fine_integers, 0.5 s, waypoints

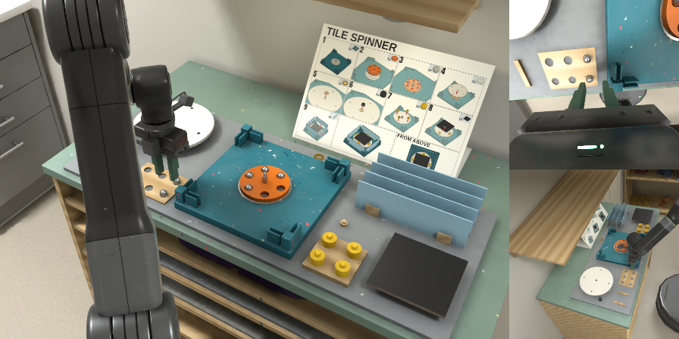R 471 301 87, 0 0 -100, 0 -100 0, 31. Base. Camera -212 -374 888, 64 41 -65, 53 -85 -1
47124,30084,8694,31378,59,51,3067,0,0,0

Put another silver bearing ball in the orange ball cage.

46275,31299,5543,31424,170,-158,3067,3,-21,-7
